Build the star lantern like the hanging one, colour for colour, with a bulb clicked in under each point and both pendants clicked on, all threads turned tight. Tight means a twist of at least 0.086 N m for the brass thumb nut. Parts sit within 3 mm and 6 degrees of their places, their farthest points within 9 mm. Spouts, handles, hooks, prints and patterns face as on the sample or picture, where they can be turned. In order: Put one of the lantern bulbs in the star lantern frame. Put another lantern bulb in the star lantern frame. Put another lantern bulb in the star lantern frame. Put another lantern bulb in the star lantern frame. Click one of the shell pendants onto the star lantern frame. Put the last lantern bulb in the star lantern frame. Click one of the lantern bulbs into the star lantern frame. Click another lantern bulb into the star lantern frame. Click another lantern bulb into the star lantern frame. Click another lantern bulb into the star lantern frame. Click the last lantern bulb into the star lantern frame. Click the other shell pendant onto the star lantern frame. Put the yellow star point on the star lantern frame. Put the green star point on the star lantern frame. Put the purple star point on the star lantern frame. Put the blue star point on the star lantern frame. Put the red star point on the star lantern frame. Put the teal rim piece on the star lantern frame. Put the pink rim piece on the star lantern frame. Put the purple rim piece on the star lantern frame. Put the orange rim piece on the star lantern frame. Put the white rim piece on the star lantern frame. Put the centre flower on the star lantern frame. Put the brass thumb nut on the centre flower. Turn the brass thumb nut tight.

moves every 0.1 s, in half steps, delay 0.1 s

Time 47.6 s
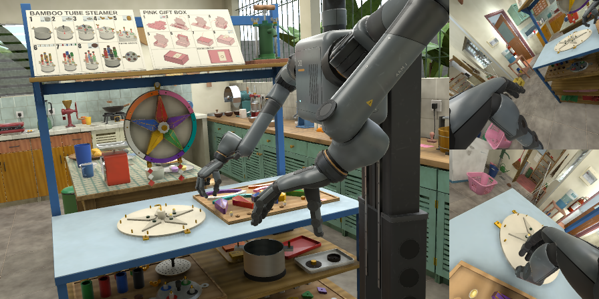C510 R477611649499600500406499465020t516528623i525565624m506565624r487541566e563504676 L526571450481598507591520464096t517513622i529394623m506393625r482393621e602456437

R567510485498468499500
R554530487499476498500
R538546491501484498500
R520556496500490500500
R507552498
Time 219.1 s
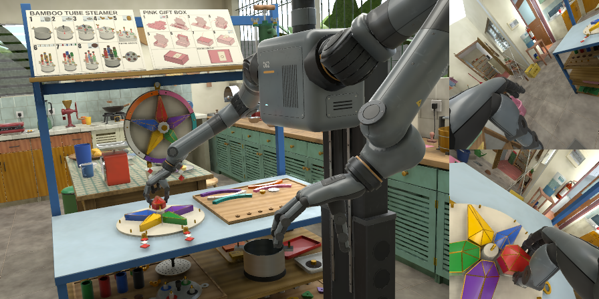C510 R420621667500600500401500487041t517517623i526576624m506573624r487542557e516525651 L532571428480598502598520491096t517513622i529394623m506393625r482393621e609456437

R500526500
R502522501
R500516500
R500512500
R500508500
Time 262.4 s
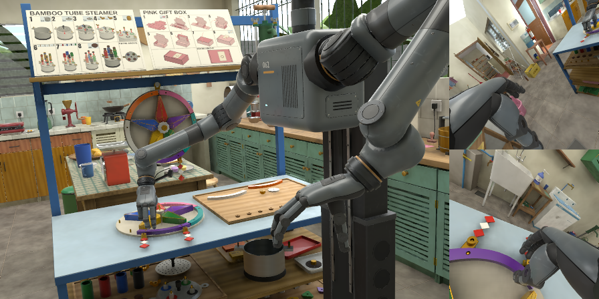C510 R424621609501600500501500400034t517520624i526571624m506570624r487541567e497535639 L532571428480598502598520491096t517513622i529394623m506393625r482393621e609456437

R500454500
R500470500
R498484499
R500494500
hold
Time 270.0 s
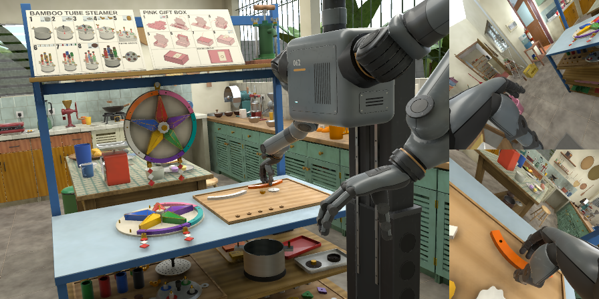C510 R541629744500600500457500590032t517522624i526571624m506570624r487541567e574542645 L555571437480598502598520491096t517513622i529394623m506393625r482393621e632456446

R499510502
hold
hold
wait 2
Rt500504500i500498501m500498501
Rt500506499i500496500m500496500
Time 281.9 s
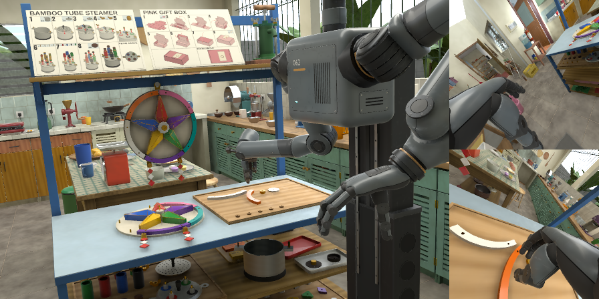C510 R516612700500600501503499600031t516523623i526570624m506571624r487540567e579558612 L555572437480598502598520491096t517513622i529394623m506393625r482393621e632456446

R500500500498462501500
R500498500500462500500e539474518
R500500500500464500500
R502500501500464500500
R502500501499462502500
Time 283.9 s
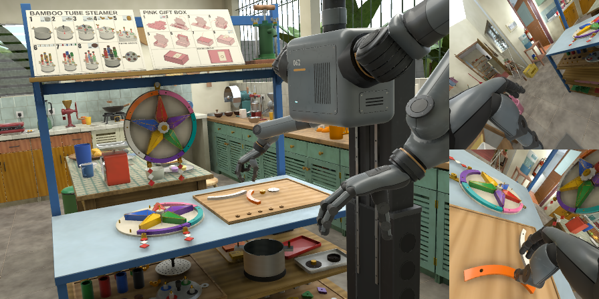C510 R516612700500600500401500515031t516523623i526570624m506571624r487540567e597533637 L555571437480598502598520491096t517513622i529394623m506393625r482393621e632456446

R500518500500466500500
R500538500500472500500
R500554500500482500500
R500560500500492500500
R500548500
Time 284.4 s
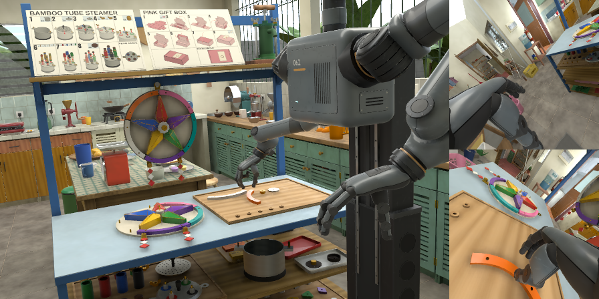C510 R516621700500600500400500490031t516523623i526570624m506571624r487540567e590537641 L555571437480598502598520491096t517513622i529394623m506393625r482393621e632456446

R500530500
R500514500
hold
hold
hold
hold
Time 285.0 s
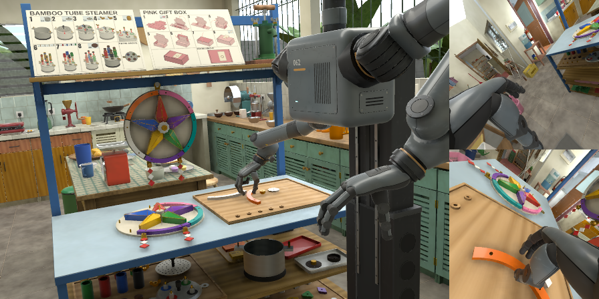C510 R515627700500600500401500490031t516523623i526570624m506571624r487540567e586540641 L555572437480598502598520491096t517513622i529394623m506393625r482393621e632456446

R502510499
R504518499
R504522501
R502518501
R500510500
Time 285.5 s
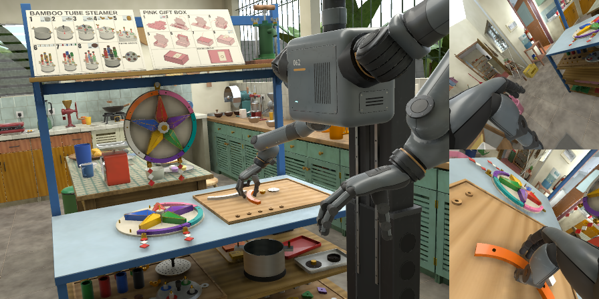C510 R516630700500600500400500490031t516523623i526570624m506571624r487540567e584541640 L555572437480598502598520491096t517513622i529394623m506393625r482393621e632456446

hold
R500500500
hold
Rt500502500i500499500m500498500
Rt500505500i500496500m500495500
hold
Rt500504500i500496500m500495500
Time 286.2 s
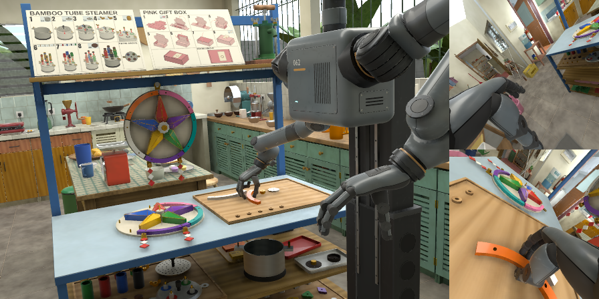C510 R516631700500600500401500490026t517525623i525568624m506568624r487540567e583542640 L555571437480598502598520491096t517513622i529394623m506393625r482393621e632456446

Rt500503500i500496500m500495500
Rt500503500m500495500
Rt500503500i500496500m500495500
Rt500499500i500496500m500500499
Rm500501500
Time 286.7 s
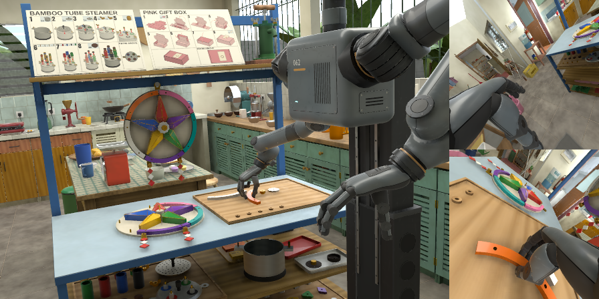C510 R516631700500600500401500490017t517529624i525563624m506562625r487540567e583542640 L555571437480598502598520491096t517513622i529394623m506393625r482393621e632456446

Rt501505499i500499500m500497499
Rt501513497i500497499m500493498r500500498
Rt502520494i500494497m500490496r500500497
Rt502520494i499492497
Ri499491497m500490496r500500497
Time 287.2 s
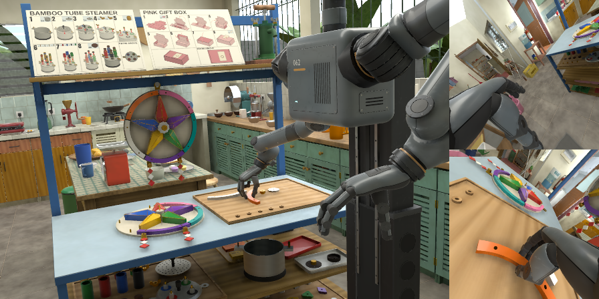C510 R516631700500600500401500490015t517530623i525562624m506561624r487540565e583542640 L555571437480598502598520491096t517513622i529394623m506393625r482393621e632456446

Rr500500497
hold
Rr500500497
hold
R500496500
R500488500r500501497
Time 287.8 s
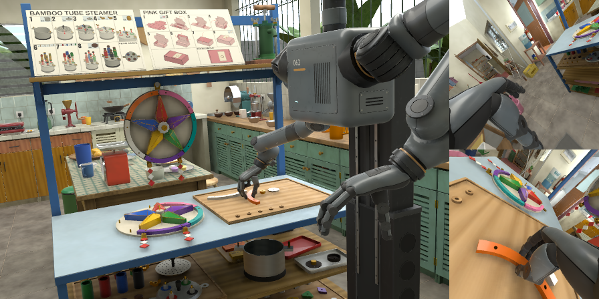C510 R516631700500600500401500490014t517531623i525562624m506561624r487540560e583542640 L555571437480598502598520491096t517513622i529394623m506393625r482393621e632456446

R500474500
R500452500
R502436501
R501434498t501518494r500501499
R500442500
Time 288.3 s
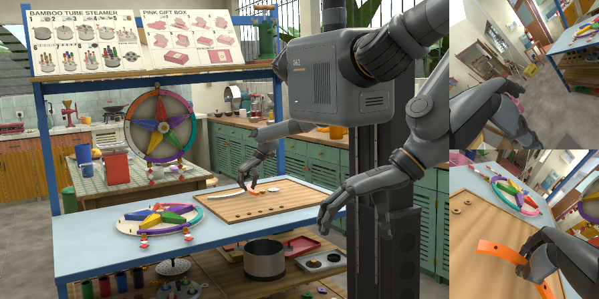C510 R516620700500600500401500490014t517531623i525562624m506561624r487541557e589538640 L555571437480598502598520491096t517513622i529394623m506393625r482393621e632456446

R500460500
R498476499
R498490501
R499496502
hold
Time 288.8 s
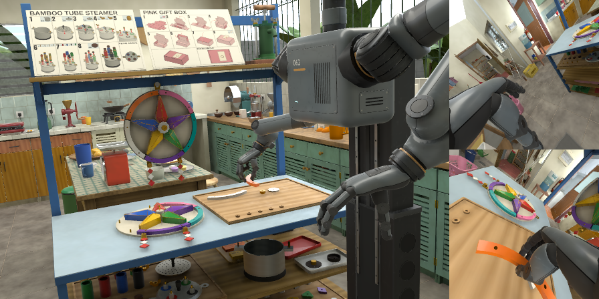C510 R516612700500600500400500490014t516531623i525562624m506561624r486542556e593534641 L555571437480598502598520491096t517513622i529394623m506393625r482393621e632456446

hold
hold
B508500500
B521500500
B535500500
B547500500
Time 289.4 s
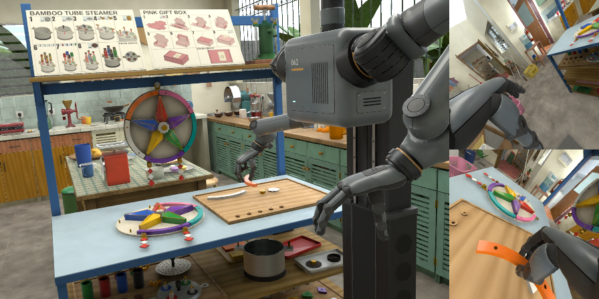C510 R512612698499600500400499490014t516531623i525562624m506561624r486542556e589534639 L551571436479598502597521491096t517513622i529394623m506393625r482393621e628456445

B555500500
B559500500
B558500501
B553500501
B545500500
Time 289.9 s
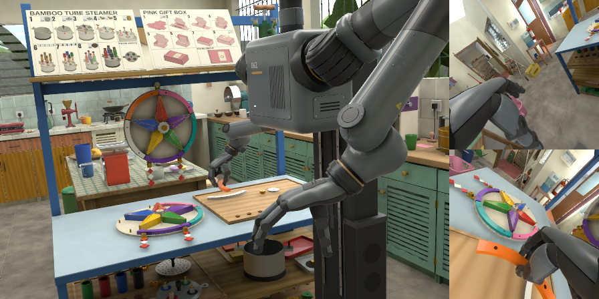C510 R482612685500600500401500490014t516531623i525562624m506561624r486542556e562534628 L521572423480598502598520491096t517513622i529394623m506393625r482393621e601456433

B534500500
B520500500
hold
hold
hold
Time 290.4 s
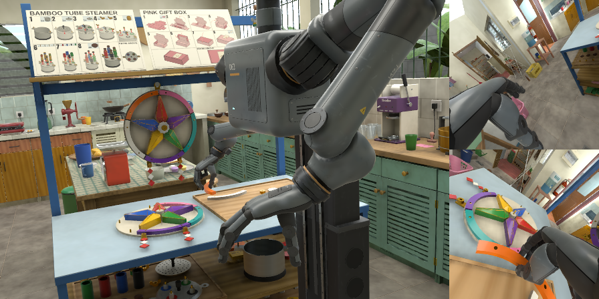C510 R471612680500600500401500490014t516531623i525562624m506561624r486542556e548534621 L509572418481598502598520491096t517513622i529394623m506393625r482393621e587456427

R504500501
hold
hold
hold
hold
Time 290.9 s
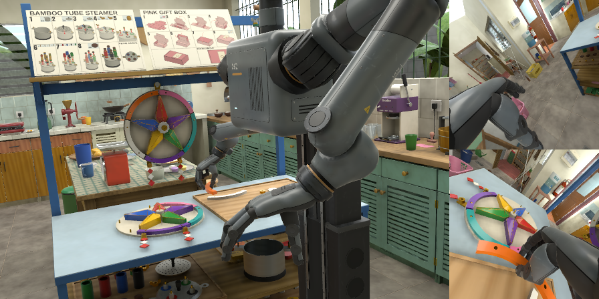C510 R471612680500600500401500490014t516531623i525562624m506561624r486542556e548534621 L510572418480598502598520491096t517513622i529394623m506393625r482393621e587456427

hold
hold
R488498498500502500500
R474498496500508500500
R451498496500514500500
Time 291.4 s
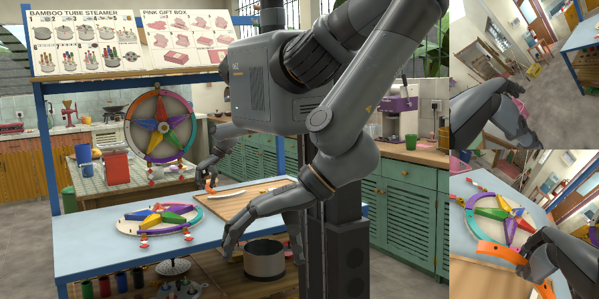C510 R470612680500600500400500491014t516531623i525562624m506561624r486542556e548534622 L511571418480598502598520491096t517513622i529394623m506393625r482393621e587456427

R432498496500520500500
R412500495500524500500
R399500495500530500500
R391500495502532501500
R390500492502532499500
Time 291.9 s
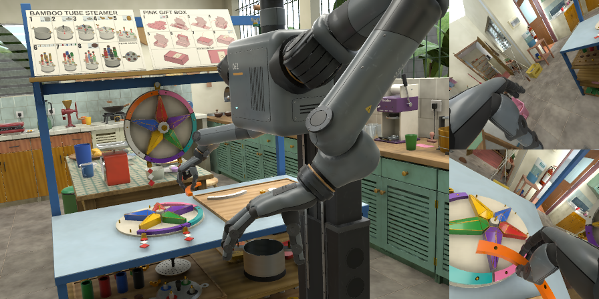C510 R448611679500600499401500514014t516531623i525562624m506561624r486542556e540539623 L511571418480598502598520491096t517513622i529394623m506393625r482393621e587456427

R390500492502532499500
R390500492500532500500e411548484
R392500493500532500500
R392500493502532501500
R392502493502530501500
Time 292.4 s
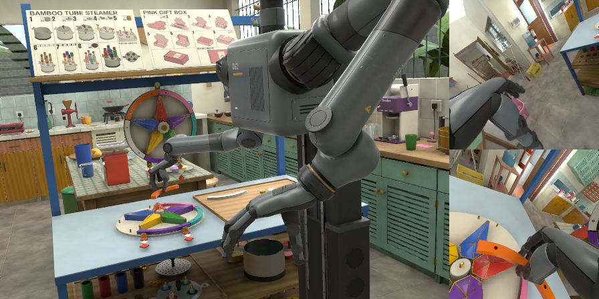C510 R418611677500600499409500542014t516531623i525562624m506561624r486542556e518550621 L511571418480598502598520491096t517513622i529394623m506393625r482393621e587456427

R396504492502530501500
R412514495502526499500
R430530496501520498500
R457548498500514500500
R480558498502508501500
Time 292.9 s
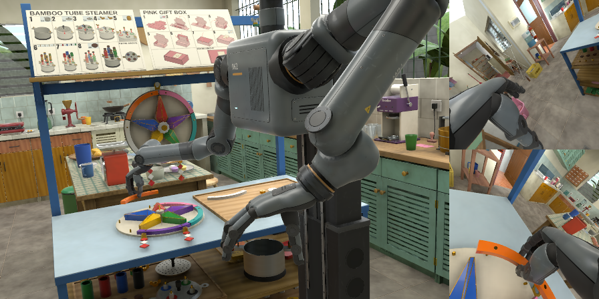C510 R394615676500600499421500562014t516531623i525562624m506561624r486542556e491554616 L510572418480598502598520491096t517513622i529394623m506393625r482393621e587456427

R494550498
R500530500
R502514501
hold
hold
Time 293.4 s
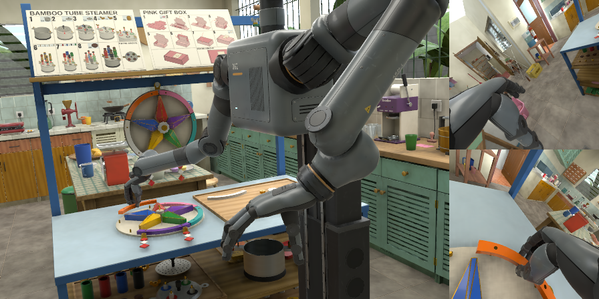C510 R393625676500600500423500564014t516531623i525562624m506561624r486542556e484553613 L511571418480598502598520491096t517513622i529394623m506393625r482393621e587456427

hold
R500506500500498500500
R499512502502496501500
R497516503
R499518502502498501500
R500516500
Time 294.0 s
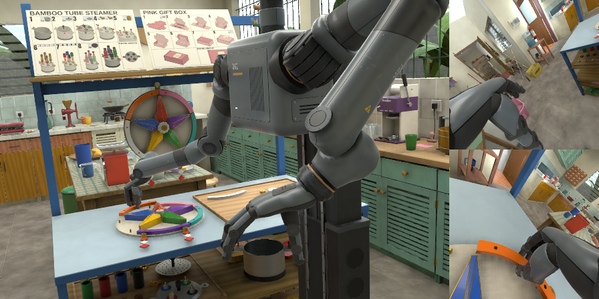C510 R393627676500600501422499562014t516531623i525562624m506561624r486542556e483553613 L511571418480598502598520491096t517513622i529394623m506393625r482393621e587456427

R500516500
R500514500
R500510500
R500506500
hold
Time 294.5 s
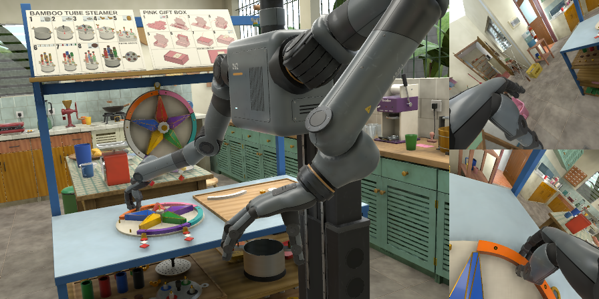C510 R392630676499600502421498562014t516530623i525562624m506561624r486542556e481552613 L511572418480598502598520491096t517513622i529394623m506393625r482393621e587456427

hold
Rt502513496i500494498m500492496
Rt501505499i500498499m500497499
Rt500499500i500501500m500501500
Rt500499500i500502500m500502500
Rt500498500i500502500m500502500
Rt500498500i500502500m500502500
Rt500494500i501505500m500507500r500499502
Rt500492500i501506500m500507500r500499505
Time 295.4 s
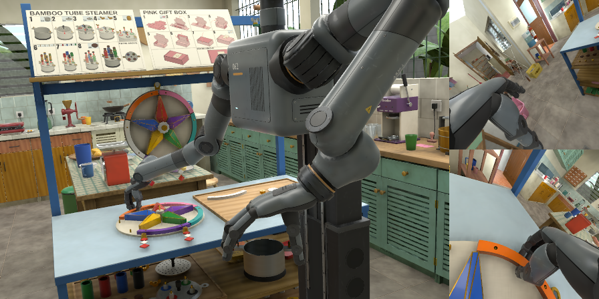C510 R392630676499600502421498562019t517529623i525565624m506564624r486542556e481552613 L511572418480598502598520491096t517513622i529394623m506393625r482393621e587456427

Rt500491501m500506500r500499505
Rt500491501r500499506
Rt500492501r500499505
R503504497r500499505
R502502499t500494501i500501501
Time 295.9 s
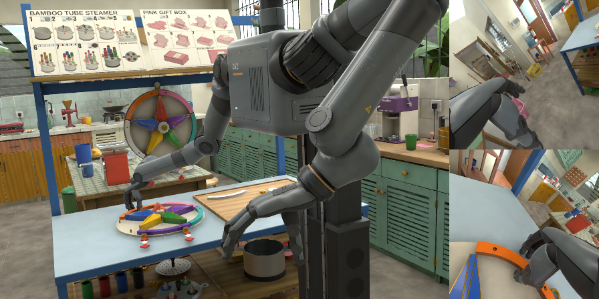C510 R392630676499600502421498562033t517521623i526570624m506571625r487540564e481552613 L511572418480598502598520491096t517513622i529394623m506393625r482393621e587456427

R502494499t500496501
R502480499
R500456500t500504500
R500438500t500506499
R500434500
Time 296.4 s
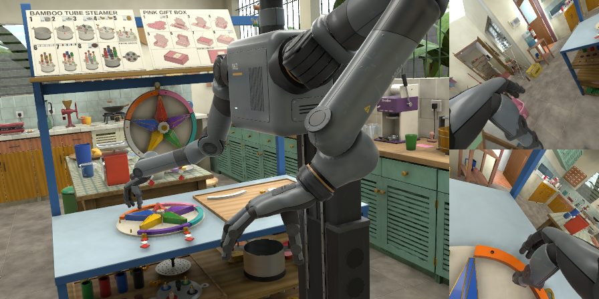C510 R392624676499600502421498562037t517518624i526571625m506571625r487540567e484553614 L510571418480598502598520491096t517513622i529394623m506393625r482393621e587456427

R501444498
R500462500
R498478499
R499490502
hold
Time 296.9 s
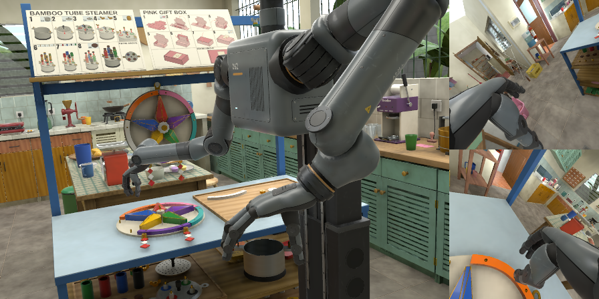C510 R392612676499600502421498562033t517522623i526571625m506571625r487540567e489553615 L511571418480598502598520491096t517513622i529394623m506393625r482393621e587456427

hold
hold
hold
Re491504487
Re482510476
Re483510474
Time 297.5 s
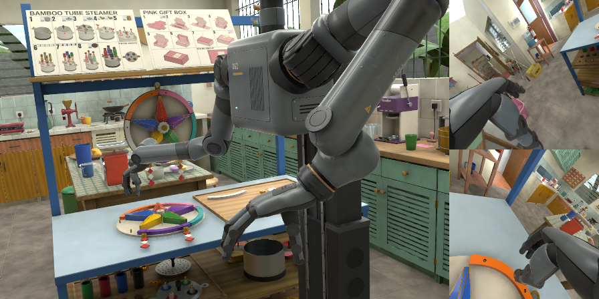C510 R393612676499600502421499562033t517522623i526571625m506571625r487540567e488553615 L511571418480598502598520491096t517513622i529394623m506393625r482393621e587456427

hold
hold
hold
R513498504
R530496511
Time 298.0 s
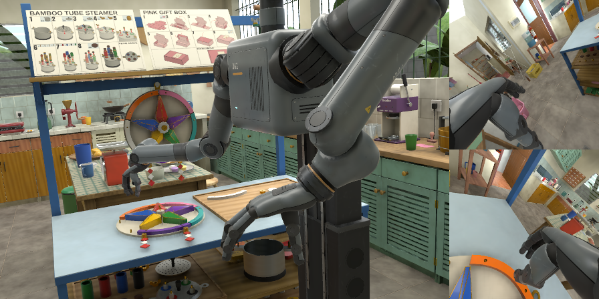C510 R393612676499600502421499562033t517522623i526571625m506571625r487540567e486555611 L511571418480598502598520491096t517513622i529394623m506393625r482393621e587456427

R554498520498502499500
R577498527498504499500
R597498533500504500500
R604498537500504500500
R602500537
